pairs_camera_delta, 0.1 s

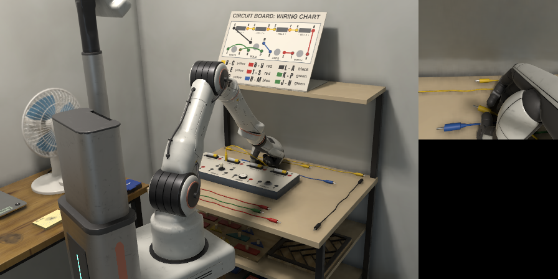R 223 106 1956, -17 72 67, 89 -19 42, 5, tips 25 48 154, 25 86 156, 9 62 105, -14 57 94, -30 55 85. Camera 1519, -5 -94 -34

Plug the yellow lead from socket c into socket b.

position x=-1 y=+3 z=+1 rotation rx=-0.1 ry=+0.0 rz=+0.0 grip=+1 thumb thumb_x=+0 thumb_y=+0 thumb_z=+0 index index_x=-1 index_y=+0 index_z=+0 middle middle_x=+0 middle_y=+0 middle_z=+0 little little_x=+0 little_y=+0 little_z=+0
